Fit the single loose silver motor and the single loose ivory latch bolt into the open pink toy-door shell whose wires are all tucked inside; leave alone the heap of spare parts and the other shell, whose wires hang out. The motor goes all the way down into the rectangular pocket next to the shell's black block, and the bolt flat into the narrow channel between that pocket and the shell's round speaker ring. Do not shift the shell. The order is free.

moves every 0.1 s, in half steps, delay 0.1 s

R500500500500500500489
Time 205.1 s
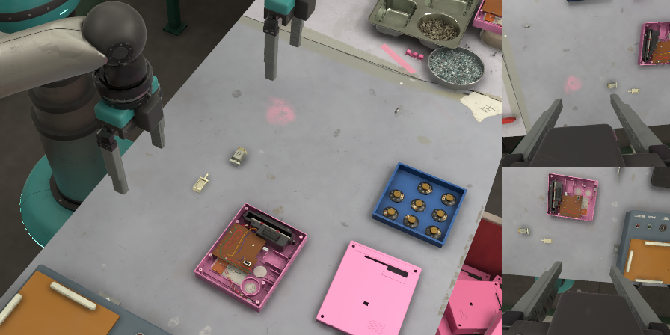C552 R470681388499600500453499412080e405630375 L522689453500600501453500412080e510638518

R505510509499512498500 L502500508
R513524523499528496478 L504500522
R520540540497544497500 L506500538
R525552551496556495467 L509498547
R531562558494562493500 L511498555
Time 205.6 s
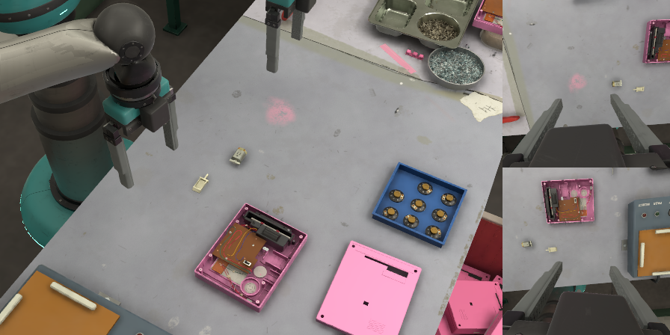C552 R474687394501600498433499426074e408631375 L523689458500600501453500412080e511638522

R532570564494568493465 L513498561
R533576566493572496500 L514500565
R530578562493572496500e576522526 L514500565
R529580558493572498500 L513498563
R526582557491572498500 L512498563
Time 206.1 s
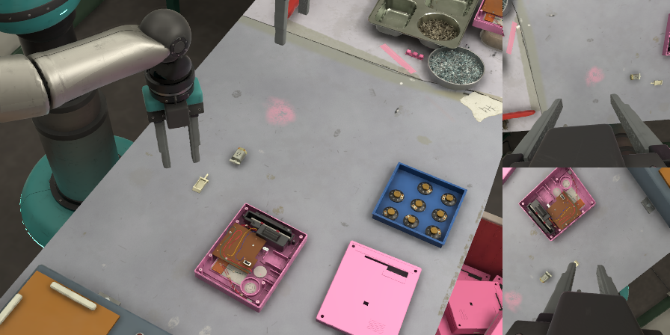C552 R482707411502599488402499480034e424637379 L526689475500600500453500412080e510639538

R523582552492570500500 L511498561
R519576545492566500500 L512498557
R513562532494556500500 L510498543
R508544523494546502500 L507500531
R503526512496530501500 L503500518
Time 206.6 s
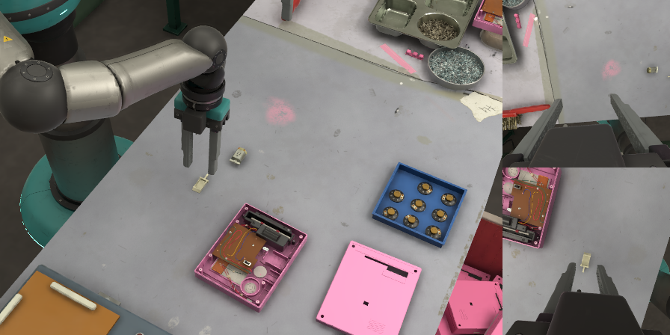C552 R487727422492598482407500538034e442648390 L529688489500600500453500412080e506639551

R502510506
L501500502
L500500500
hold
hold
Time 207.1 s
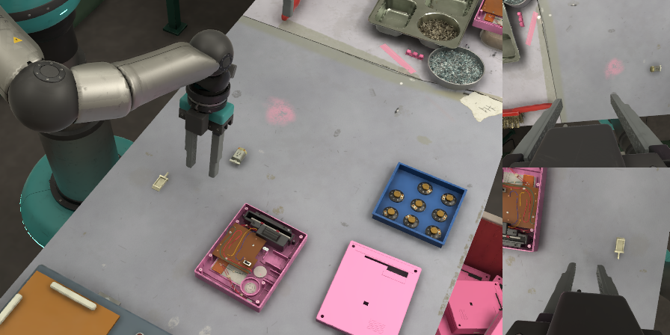C552 R488729424490598481411500546034e444650393 L530688491499600501453500412080e506639553

hold
R450490499500502500500
R404482500
R396494500500502500500
R415510501
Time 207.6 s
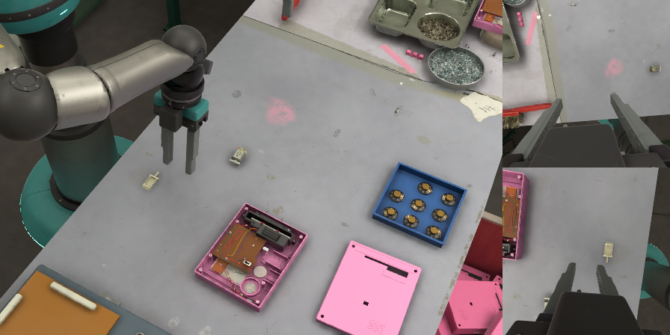C552 R475727424491598482412501547034e438649388 L529688491500600501453500412080e506639552

R451512501501502502500
R482504501
hold
R500500500
R500502500
R501510502
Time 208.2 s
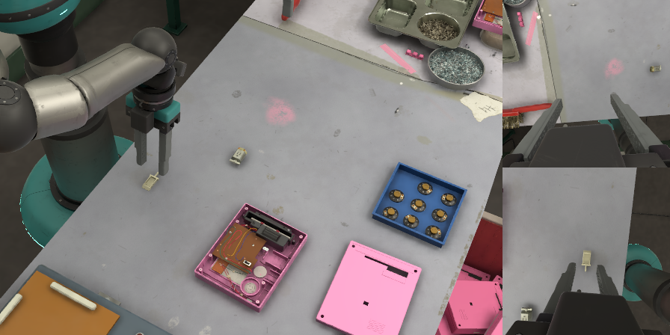C552 R466728424490598482412500548034e432650384 L529688491499600501453500412080e506639552

R501520504
R501526504
R501526502e505508505
R502522501
R502516499
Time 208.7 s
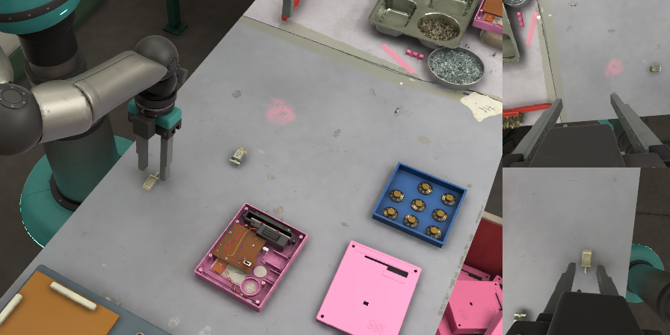C552 R466733425490598482412500548034e433652385 L529688491500600501453500412080e506639552

R500510500
hold
hold
R500500500500500500478
hold
